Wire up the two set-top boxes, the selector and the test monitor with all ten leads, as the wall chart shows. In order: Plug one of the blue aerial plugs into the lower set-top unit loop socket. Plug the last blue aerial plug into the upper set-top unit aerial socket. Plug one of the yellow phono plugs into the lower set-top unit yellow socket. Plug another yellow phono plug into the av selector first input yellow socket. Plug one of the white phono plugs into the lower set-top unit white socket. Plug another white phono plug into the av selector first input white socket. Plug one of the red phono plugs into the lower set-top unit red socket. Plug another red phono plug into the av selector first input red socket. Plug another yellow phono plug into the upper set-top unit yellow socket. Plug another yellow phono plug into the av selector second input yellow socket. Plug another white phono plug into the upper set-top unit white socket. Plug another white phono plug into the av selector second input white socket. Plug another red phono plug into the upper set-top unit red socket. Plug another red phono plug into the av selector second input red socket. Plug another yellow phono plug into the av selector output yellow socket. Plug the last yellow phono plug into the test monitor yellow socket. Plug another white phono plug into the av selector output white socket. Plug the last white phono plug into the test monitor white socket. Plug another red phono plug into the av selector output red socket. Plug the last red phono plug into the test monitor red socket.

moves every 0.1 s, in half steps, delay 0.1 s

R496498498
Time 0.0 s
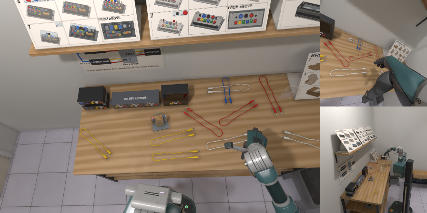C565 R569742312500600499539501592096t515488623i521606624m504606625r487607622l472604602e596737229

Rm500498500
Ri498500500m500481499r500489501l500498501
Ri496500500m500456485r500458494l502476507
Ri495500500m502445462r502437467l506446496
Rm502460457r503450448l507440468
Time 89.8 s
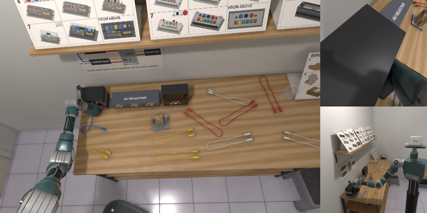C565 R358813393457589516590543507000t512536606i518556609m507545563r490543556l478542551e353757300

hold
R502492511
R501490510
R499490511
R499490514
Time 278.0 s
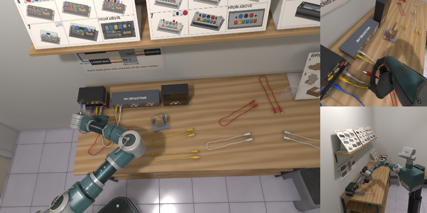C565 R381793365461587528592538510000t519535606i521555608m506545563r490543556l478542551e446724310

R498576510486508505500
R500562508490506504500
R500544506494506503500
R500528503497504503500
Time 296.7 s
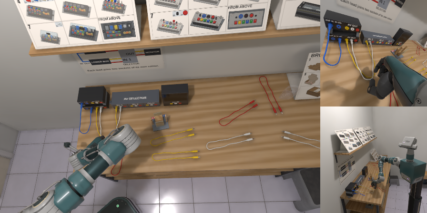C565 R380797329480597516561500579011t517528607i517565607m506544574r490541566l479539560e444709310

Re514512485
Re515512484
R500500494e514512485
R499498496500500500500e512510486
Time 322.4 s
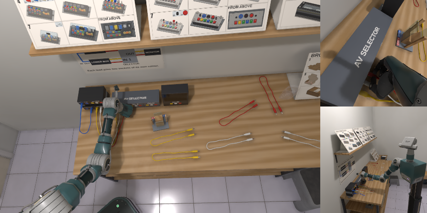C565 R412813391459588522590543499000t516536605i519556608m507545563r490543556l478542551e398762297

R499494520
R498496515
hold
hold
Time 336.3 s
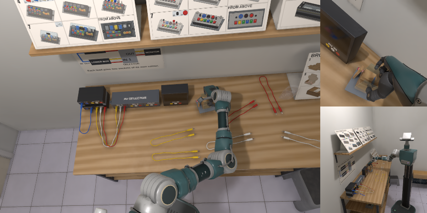C565 R541794402493600498482500598040t516508617i515580614m506545563r490543556l478541551e539741300

R512504546
R504510523
R498512504
R496508498
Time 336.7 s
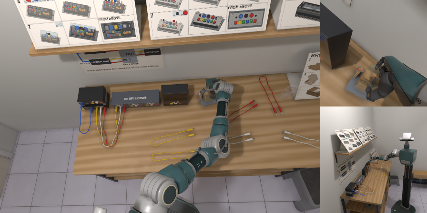C565 R544797411493600499482500598040t516508617i515580614m506545563r490543556l478541551e534738308

hold
R497498497
R497498497
hold
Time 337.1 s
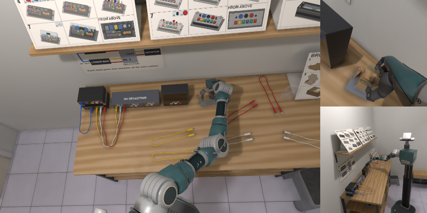C565 R544798411493600499482500598040t516507617i515580613m506545562r490543556l478541551e534739309

hold
R497498497
R497500497t503537491i505473490
R497504497
R497494497
hold
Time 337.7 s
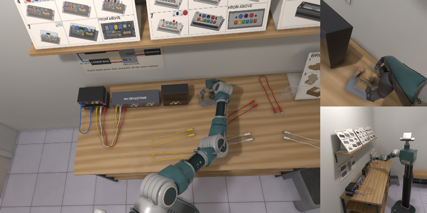C565 R544798411493600499482500598040t516508617i516580614m506545562r490543556l478541551e534739309

R496494498
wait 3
R496498496t503530494i502477492
Rt501512499i501491498
Rt500500501i500500501
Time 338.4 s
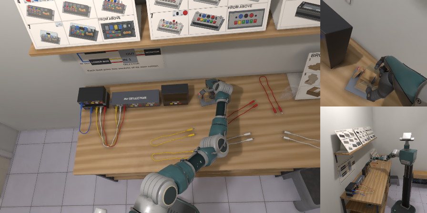C565 R543798411493600499482500598040t515508617i515580613m506545563r490543556l478541551e534739308

Rt500499502i501501503
R496498498t500499503i500501504
Rt500499504i500502505
Rt500498506i500504508m500500501r500500501l500500501
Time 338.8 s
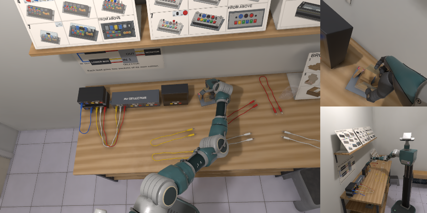C565 R543798411493600499482500598045t514504620i516582617m506545563r490543556l478541551e534738309

R497498497500500500500t501493504i500508508m500499505r500499502l500500503
Rt501493502i500511505m500498507r500498506l500499503
Rt502496500m500498508r500499504l501498505
Rt500499500m500500506l501499503
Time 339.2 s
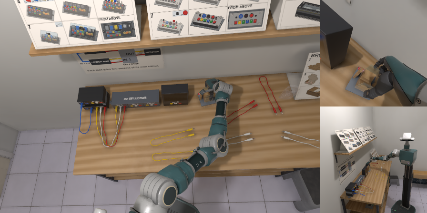C565 R543798411493600499482500598057t515497625i515594626m506543568r490541560l478541554e534739309

R497486497i500501500m500500504r500500502l500500503
R497472497l500500502
R497454497m500500501r500500502
R497440497r500500502l500500501
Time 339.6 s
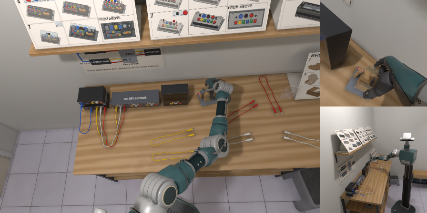C565 R543794411493600499482500598058t515497625i515596626m506543573r490541563l478540558e536737308

R499440499r500500502l501500501
R499448499r500500502
R496462498
R496472498r500499501l500499501
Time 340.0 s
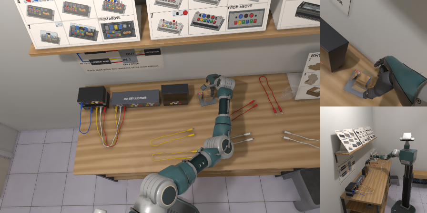C565 R544783411493600499482500598058t515497625i515596626m506543574r490541565l479540559e539734307

hold
hold
hold
R496498498
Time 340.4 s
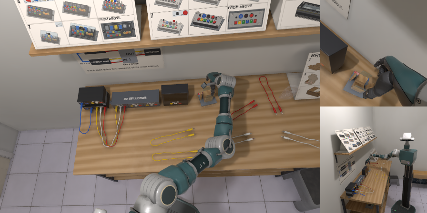C565 R543780411493600499482500598058t515497625i515596626m506543574r490540566l479539560e539733307

hold
R496496498
R496496498
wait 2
R502502490500512500500i500499500
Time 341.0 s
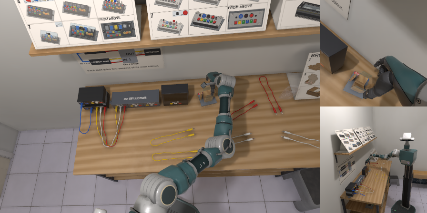C565 R543780411493600499482500598058t515497625i515596626m506543574r490540566l479539560e539733307

R508506482500528500500t500502500i500497500
R517510471500544503500t500515501i500485501m500500498r500501498l500501498
R522514464500556503500t500502499i500500499m500500501r500501500l500501500
R525516462500562503500t500510500i500490500m500500499r500500499l500500499
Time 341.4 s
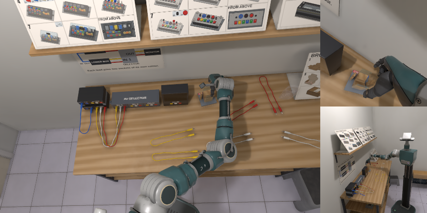C565 R546782407491600501505500600046t515505626i515587626m506543573r490541565l478539559e542737299

R522516464501562501500t500494499i500508499m500500501r500500501l500500501
R520516463501562501500
R520516463501562501500m500500501r500500501
R520516463501562501500
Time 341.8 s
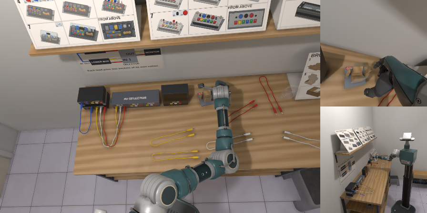C565 R551785400490599506548499587052t515501625i515593626m506543574r490541566l478539559e542743291

R519516464501562501500
R519514464501562501500
R519514464501562501500
R520516463503562500500
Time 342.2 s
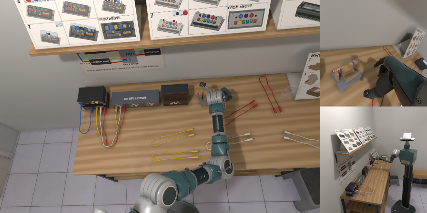C565 R556788393492599512582500557054t515500625i515594625m506543574r490540566l478539560e537750288

R519516464503562500500
R519514464503562500500
R519514464501562499500
R519516464501562499500
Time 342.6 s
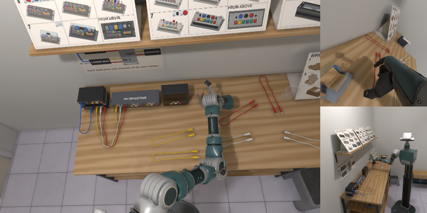C565 R562792385497598518599500515054t515500624i515595625m506543574r490540566l478539560e531755289

R520516466501562499500
R520514466501562499500e479502530
R517514466503560497500
R519512467503560497500
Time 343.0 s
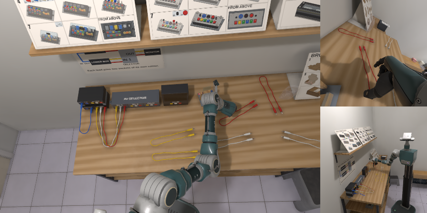C565 R567796378506598519595500470054t515500624i515595625m506543574r490540566l478539560e526757294

R519514467502562496500
R520514466502562496500
R519514467502560496500
R520512466502560496500
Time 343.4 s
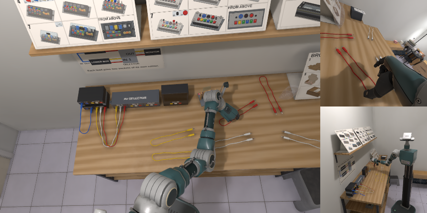C565 R572799371516597517573500431054t515500624i515595625m506543574r490540566l478539560e521756301

R519512467502560496500
R516512470500554497500
R513510475500544497500
R510504481499532496500
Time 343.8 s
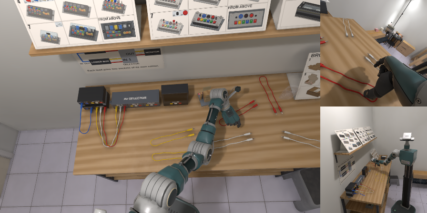C565 R577802365523597510539500408054t515500624i515595625m506543574r490540566l478539560e520752309

R506502486500522497500
R502500493500512500500
R499500496500504500500
hold
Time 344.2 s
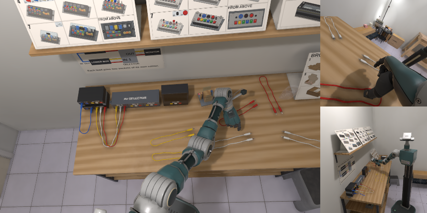C565 R579803363525597506525500403054t515500624i515595625m506543574r490540566l478539560e520749311

hold
B502501500
B510505500
B520510500
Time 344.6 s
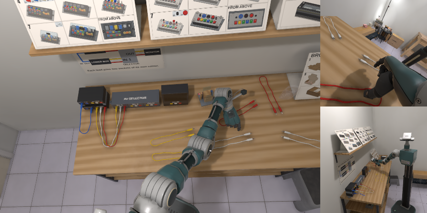C565 R578803363525597507526500403054t515500624i515595625m506543574r490540566l478539560e518750311

B532516500
B541521500
B549524500
B554527500
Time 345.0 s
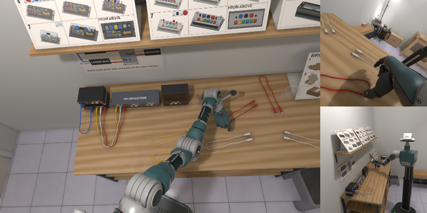C565 R559803362525597507526500403054t515500624i515595625m506543574r490540566l478539560e500750310

B558529500
B560530499
B560530499
B558529500
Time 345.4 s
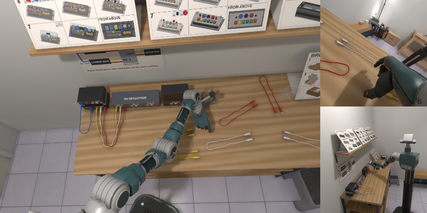C565 R531803361525597507525500403054t515500624i515595625m506543574r490540566l478539560e472750309

B554527500
B547523500
B539519500
B530515500
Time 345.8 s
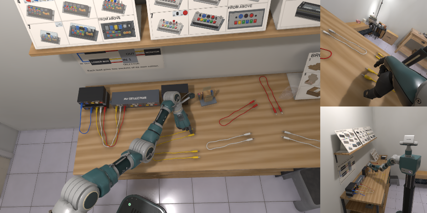C565 R508803360525597507525500403054t515500624i515595625m506543574r490540566l478539560e449749309

B520510500
B509505500
hold
hold
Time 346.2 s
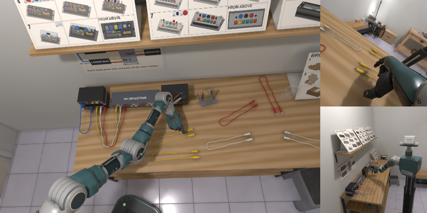C565 R502803360525597507526500403054t515500624i515595625m506543574r490540566l478539560e443749309

hold
hold
hold
hold
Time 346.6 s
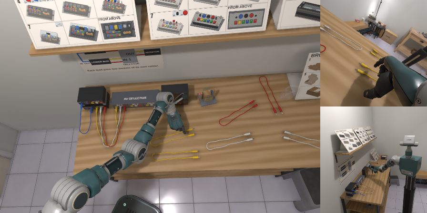C565 R503803360525597507525500403054t515500624i515595625m506543574r490540566l478539560e444750308

hold
hold
R500476497
R503452500
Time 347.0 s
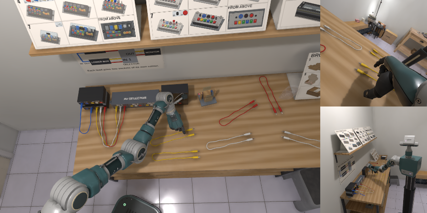C565 R503802360525597507526500403054t515500624i515595625m506543574r490540566l478539560e444750308

R508426500
R511408503e508478517
R508408506e480480537
R504424504e462482548
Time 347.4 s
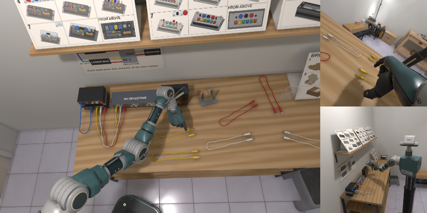C565 R505784360525597507526501403054t515500624i515595625m506543574r490540566l478539560e444747310

R501446501e468482539
R500462500e482484527
R500480500e492488518
R500494497500500500500e498490510
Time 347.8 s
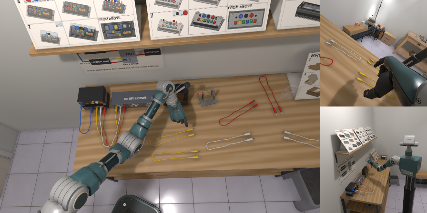C565 R506776361525597507525500403054t515500624i515595625m506543574r490540566l478539560e439746316

hold
R497498497
hold
R497506497e503502506
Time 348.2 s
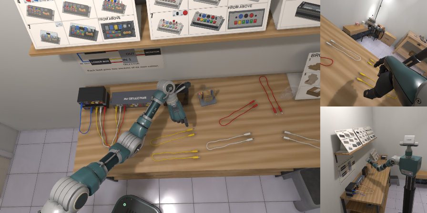C565 R506776361525597507525500403054t515500624i515595625m506543574r490540566l478539560e439745316

R497520497e503516506
R497536497e503530506
R497548497e501536504
R497550497e501536504
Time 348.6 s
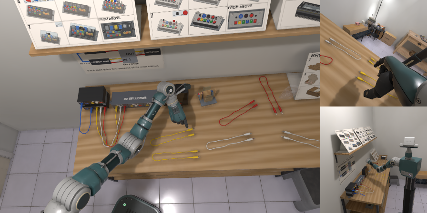C565 R506783361525597506525500403054t515500624i515595625m506543574r490540566l478539560e439752316

R497544497e501534504
R499538499e503532506
R499536499e503534506
R499540499e503536506
